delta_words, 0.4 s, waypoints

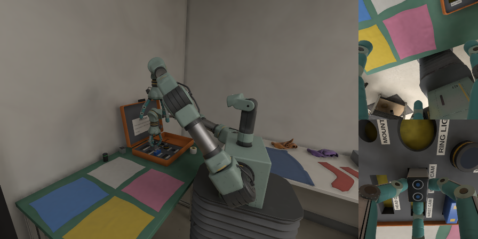R -171 547 1162, 1 100 -1, 51 -1 -86, 33, tips 0 -25 147, 21 12 146, -21 12 145. L -102 226 814, 0 100 0, 32 0 95, 142, tips 0 82 147, 71 -41 147, -71 -41 147. Base. Camera 622, 1 28 96, 100 -4 0

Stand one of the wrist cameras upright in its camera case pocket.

R down 14 close 15t501511496i486488492m508495497 L right 0 B500500500
